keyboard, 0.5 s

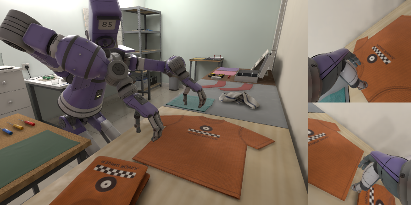R -29 298 526, 0 100 0, 87 0 -50, 60, tips 15 10 125, 21 84 126, 4 85 125, -12 85 122. L 193 321 847, 0 100 0, -87 0 50, 59, tips 15 -10 125, 21 -84 126, 4 -84 125, -12 -85 122. Base. Camera 418, -1 34 94, 100 2 0

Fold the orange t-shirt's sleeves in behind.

R> d23 f57 s4 L> d8 f37 w21
